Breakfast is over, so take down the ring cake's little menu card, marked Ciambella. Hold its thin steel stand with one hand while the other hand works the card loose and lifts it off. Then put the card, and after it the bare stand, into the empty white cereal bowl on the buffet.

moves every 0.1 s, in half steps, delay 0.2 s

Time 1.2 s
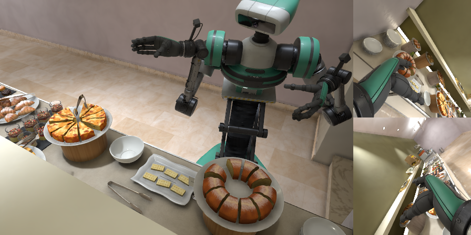C537 R474580460432500426427487567096t515488623i521606624m504606625r487607622l472604602e514666499 L600610424401513504500470596096t515512623i521394624m504394625r487393622l472396602e690665478

hold
Rm500498500
Ri498500500m500481499r500489501l500498501
Ri496500500m500456485r500458494l502476507
Ri495500500m502446462r502437467l506446496
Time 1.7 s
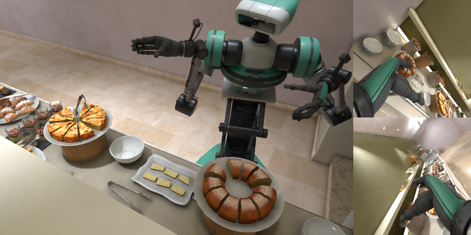C537 R474580460432500426427487567096t515488623i521606624m504604625r487606622l472604602e514666499 L600610424401513504500470596096t515512623i521394624m504394625r487393622l472396602e690665478

Rm502461457r503451448l507440468
Ri498500500m502484471r502479458l505464455
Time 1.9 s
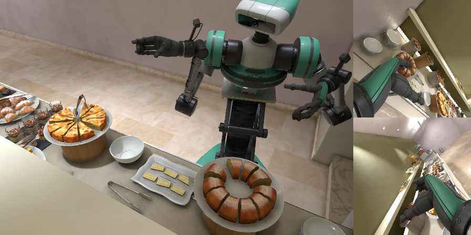C537 R474580460432500426427487567085t515488623i518605624m504570616r487575619l473587608e514666499 L600610424401513504500470596096t515512623i521394624m504394625r487393622l472396602e690665478

Rl501490466
Rm500499494l500501485
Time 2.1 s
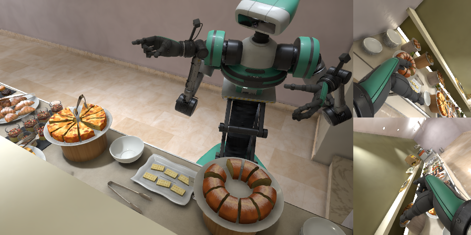C537 R474580460432500426427487567072t515488623i516604624m506545584r490540579l478540585e514666499 L600610424401513504500470596096t515512623i521394624m504394625r487393622l472396602e690665478

Rm500500495r500500498
Rr500500498l500501497
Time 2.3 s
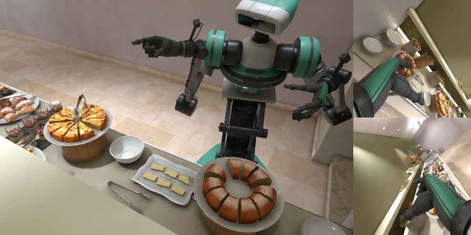C537 R474580460432500426427487567072t515488623i515605624m506544579r490539570l479538564e514666499 L600610424401513504500470596096t515512623i521394624m504394625r487393622l472396602e690665478

Rr500500498 Li501500500r500511501l500502501
Rr500500498 Li502500500m501500500r500542494l502524507
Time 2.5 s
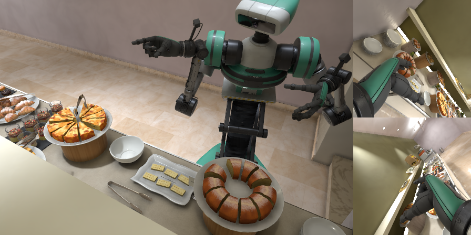C537 R474580460432500426427487567072t515488623i515606624m506544575r490539569l479539561e514666499 L600610424401513504500470596096t515512623i521394624m504394625r487393622l472396602e690665478

Li502500500m502500500r502563467l506554496
Rr500501499 Lr503549448l507560468
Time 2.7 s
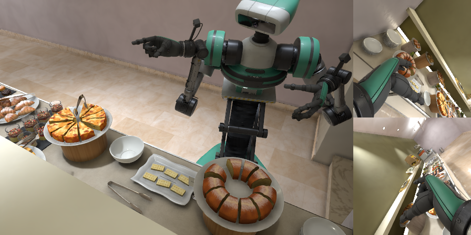C537 R474580460432500426427487567072t515488623i515606624m506544574r490539568l478539560e514666499 L600610424401513504500470596096t515512623i522395624m504394625r487402622l472398604e690665478

Rr500501499l501500500 Lr502521458l504536455
Ll501510466
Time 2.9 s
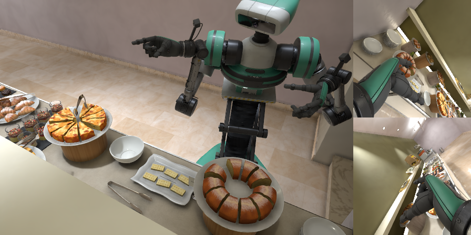C537 R474580460432500426427487567072t515488623i515606624m506544574r490539567l478539560e514666499 L600610424401513504500470596096t515512623i523395624m505394625r489451601l476440605e690665478

Ll500500487
Li500502501r500499495l501499494
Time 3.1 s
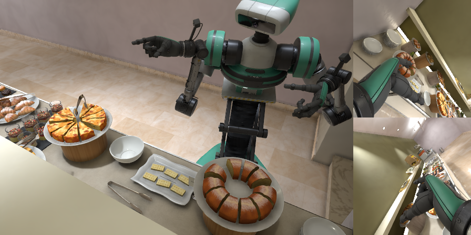C537 R474580460432500426427487567072t515488623i515606624m506544574r490540567l478539559e514666499 L600610424401513504500470596096t515512623i523395624m506394625r490460574l479462576e690665478

R499502496t500506502i500495502 Lt500494501i500509501m500506500r500499496
R498508486501498504500t500511502i500489502 Lt500489501i500514501m500512500
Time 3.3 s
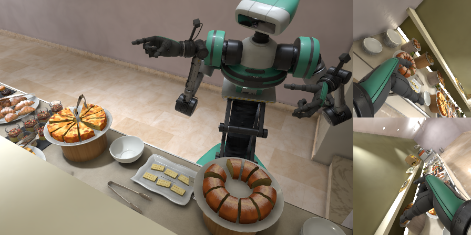C537 R474580460432500426427487567072t515488623i515606624m506544574r490540567l479539559e514666499 L600610424401513504500470596096t515512623i523395624m506394625r490461570l478462563e690665478

R496522469504494507500t500511501i500489501 Lt500488501i501512500m500512500
R496534450504490510500t500511500i500488500 Lt500487500i501510500m500512500
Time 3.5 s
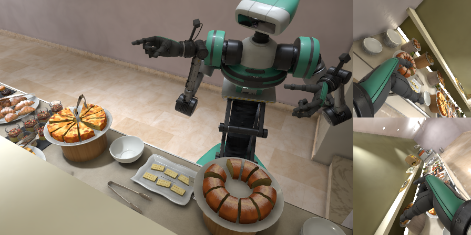C537 R474580460432500426427487567067t515491624i515602625m506544574r490540567l479539559e514666499 L600610424401513504500470596094t515508624i523402626m506398625r490460567l479461560e690665478

R493550434503486513500t500509499i500490499 Lt500488500i500511500m500512500
R493564423502482517500t500510500i500489500 Lt500487500i500511500m500512500
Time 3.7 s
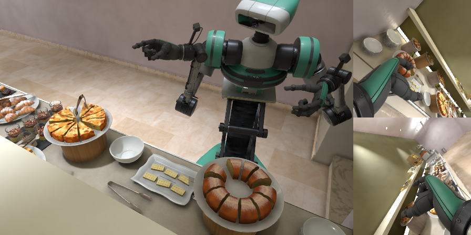C537 R473583456434499425426483565054t515499625i515593626m506544574r490540567l479539559e514667502 L600611424401513504500470596077t515500624i524410626m506406625r490460566l479461560e690665478

R493576420502480517500t500511500i500488500 Lt500488500i500511500m500512500
R495580422500476518500t500511500i500488500 Lt500489500i500512500m500512500
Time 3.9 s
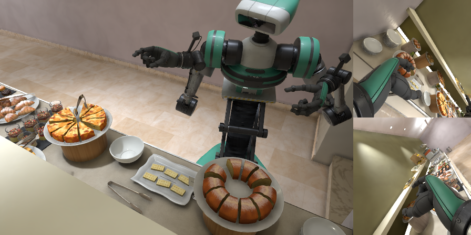C537 R473588449438497421423479561044t515506624i515586625m506544574r490540567l479539559e515671506 L600611424401513504500470596062t515492624i524417626m506414625r490460566l479461560e690665478

R497584428499474517500t500510500i500490500 Lt500490500i500506500m500511500
R498588432499472517500t500509500i500495500 Lt500492500i500505500m500505500
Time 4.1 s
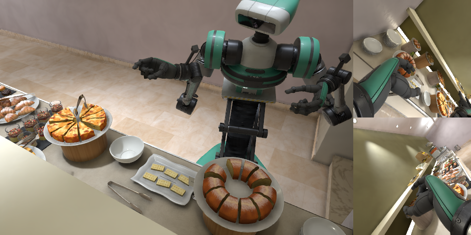C537 R472596440444493417421474555034t515512625i515578625m506544574r490540567l479539559e515674514 L600611424401513504500470596047t515484624i524424626m506422625r490460566l479461560e690665478

R501588438497470518500t500501499i500496499r500500499e484506570 Lt500497500i500503500m500504500
R502586442499466520500t501513497i502484496m500500498r500500497l500500498 Lt500501500i500502500m500501500
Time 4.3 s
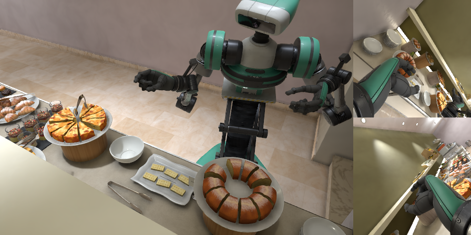C537 R472604433453490413418470548025t515518625i516572625m506544574r490540567l479539559e515676521 L600611424401513504500470596035t515478624i524429626m506429625r490460566l479461560e690665478

R505578448499464520500t500500499i499500500m501500500r500500499l500499500 Lt500493499i499505499m500505499r500500498l500500499
R507572454500464518500t500511498i500492498m500500499r500500499l500500499 Lt500498500i500501500m501501500r500500499l499500500
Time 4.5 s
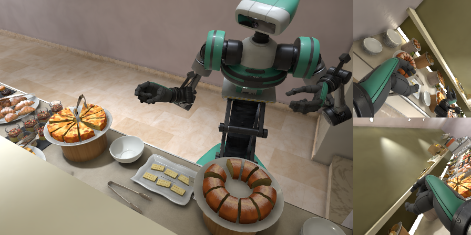C537 R473613427463486408415465540021t515521624i516570625m506544574r490540566l479539559e514677528 L600611424401513504500470596031t515476624i524431626m506430625r490460566l479461560e690665478

R510562459500466518500t499497502i498507502m500500501r500500501l500500501 Li500499500l500500501
R512558462503466519500 Lr500500501l500500501
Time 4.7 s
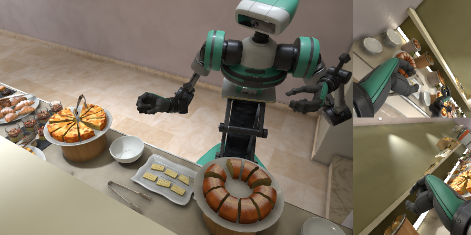C537 R474621421476484404414459529014t516525623i516565624m507544573r490540565l479539559e512677534 L600610424401513504500470596026t515474624i523433625m506433625r490460565l479461559e690665478

R512552462507464517500t500495501 Lm500499500l501500500
R514548464510464518500t500498500
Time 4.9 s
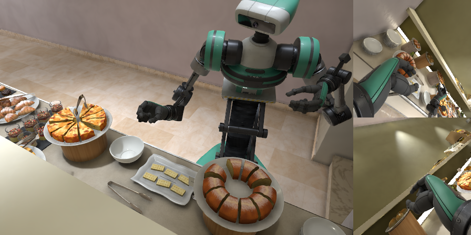C537 R476627417488483402414453519013t515527624i515566625m506543574r490540565l479539559e510676537 L600610424401513504500470596027t515474624i524432625m507432625r490460565l478461560e690665478

R514544464513466515500i500501500
R515542465516468515500
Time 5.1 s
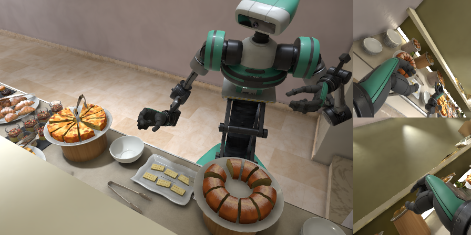C537 R477633413502485401415448506018t515524624i515570625m506544574r490540566l479539559e507674539 L600611424401513504500470596028t515475624i524431625m507432625r490460566l479461560e690665478

R515540463520468514500
R514540464522470513500
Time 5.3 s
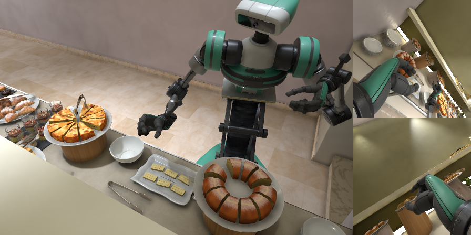C537 R479637410514490401418443494019t515523624i515570625m506544574r490540566l479539559e503671539 L600610424401513504500470596028t515475624i524431625m507431625r490460566l479461560e690665478

R511538464526472511500
R511540467529474509500
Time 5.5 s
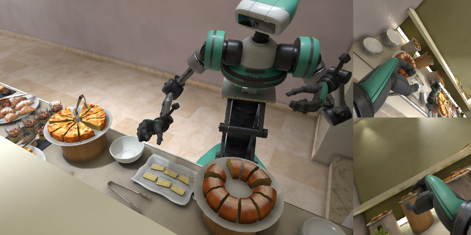C537 R481642406525498403422440481019t515523624i515570625m506544574r490540566l479539559e497667539 L600611424401513504500470596028t515475624i524431625m507431625r490460566l479461560e690665478

R509536468532478509500
R510536469534480508500
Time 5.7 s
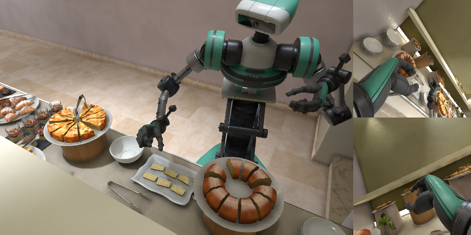C537 R483647402534508406427439469019t515523624i515570625m506544574r490540566l479539559e491662538 L600611424401513504500470596028t515475624i524431625m507431625r490460566l479461560e690665478

R510532472535482506500
R510532475537484505500
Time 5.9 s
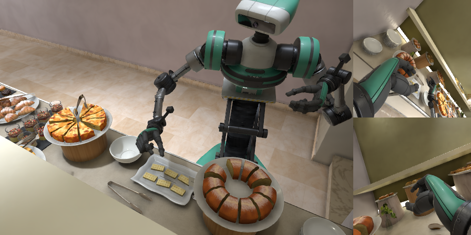C537 R484651399540519410432441457019t515523624i515570625m506544574r490540566l479539559e487657536 L600611424401513504500470596028t515475624i524431625m507431625r490460566l479461560e690665478

R513530478538486504500
R514528482537486502500
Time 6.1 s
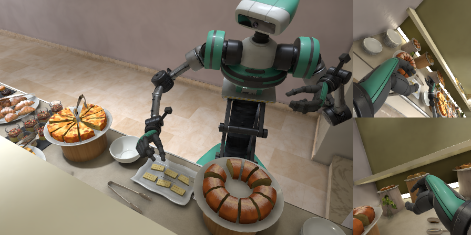C537 R485655397545530416436446446019t515523624i515570625m506544574r490540566l479539559e484652534 L600611424401513504500470596028t515475624i524431625m507431625r490460566l479461560e690665478

R518526487538488501500e506504473
R516520491540490502500e506500473
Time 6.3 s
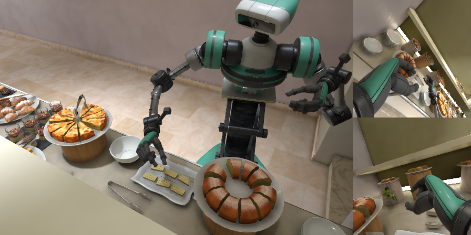C537 R487658395549541423439453436019t515523624i515570625m506544574r490540566l479539559e483651532 L600611424401513504500470596028t515475624i524431625m507431625r490460566l479461560e690665478

R523518496540492502500e503498473
R526512499538492504500
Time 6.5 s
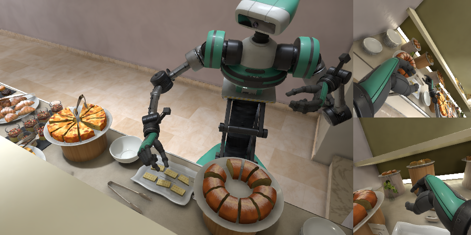C537 R489661394552551431442462428019t515523624i515570625m506544574r490540566l479539559e483650529 L600610424401513504500470596028t515475624i524431625m507431625r490460566l479461560e690665478

R532514503538490504500
R535508506538490504500
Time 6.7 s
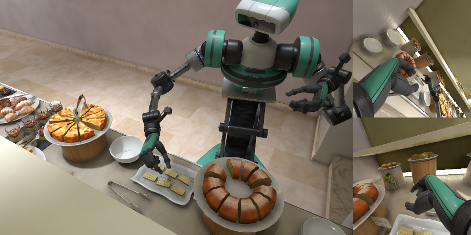C537 R491663394553560440445472422019t515523624i515570625m506544574r490540566l479539559e484650527 L600611424401513504500470596028t515475624i524431625m507431625r490460566l479461560e690664479

R538504512537492505500
R537500515532494503500
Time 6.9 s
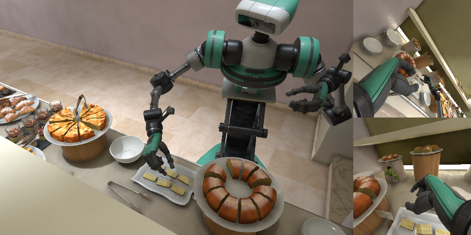C537 R495665395554568451448482417019t515523624i515570625m506544574r490540566l479539559e483649524 L600611424401513504500470596028t515475624i524431625m507431625r490460566l479461560e690665478

R529498514525496504500
R522498510518496503500
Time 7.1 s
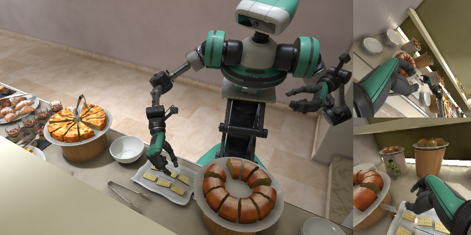C537 R498666396554574461450491414019t515523624i515570625m506544574r490540566l479539559e483647521 L600611424401513504500470596028t515475624i524431625m507431625r490460566l479461560e690665478

R511498506
R505500503
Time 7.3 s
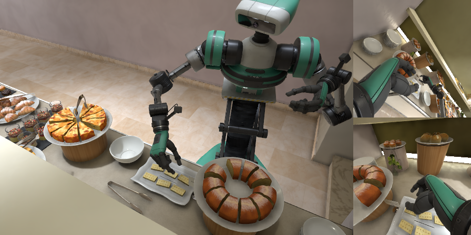C537 R501666398554578468451498413019t515523624i515570625m506544574r490540566l479539559e483646519 L600611424401513504500470596028t515475624i524431625m507431625r490460566l479461560e690665478

hold
R500500500
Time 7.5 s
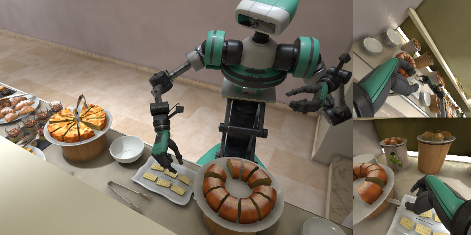C537 R502665399554579470452500412019t515523624i515570625m506544574r490540566l479539559e483645518 L600611424401513504500470596028t515475624i524431625m507431625r490460566l479461560e690665478

hold
R501500499
R507504496
R516510494
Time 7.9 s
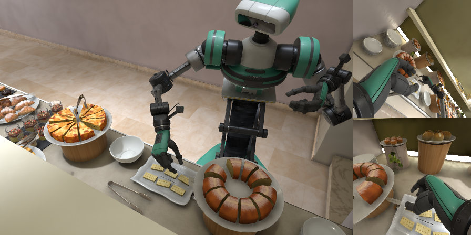C537 R502666399554579470452500412019t515523624i515570625m506544574r490540566l479539559e483645518 L600611424401513504500470596028t515475624i524431625m507431625r490460566l479461560e690665478

R530520489500498500500
R543528486
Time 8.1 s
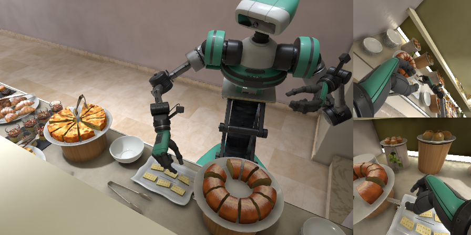C537 R503666398554579470452500412019t515523624i515570625m506544574r490540566l479539559e483645518 L600611424401513504500470596028t515475624i524431625m507431625r490460566l479461560e690665478

R546534483
R544534483
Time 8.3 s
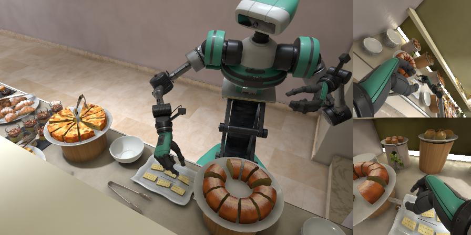C537 R505668397554579470452500412019t515523624i515570625m506544574r490540566l479539559e484646517 L600610424401513504500470596028t515475624i524431625m507431625r490460566l479461560e690665478

R535534485
R528530486
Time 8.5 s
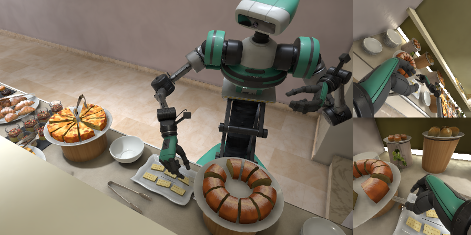C537 R510671396554579471453500412019t515523624i515570625m506544574r490540566l479539559e486649515 L600611424401513504500470596028t515475624i524431625m507431625r490460566l479461560e690665478

R522526491500498500500
R513518494
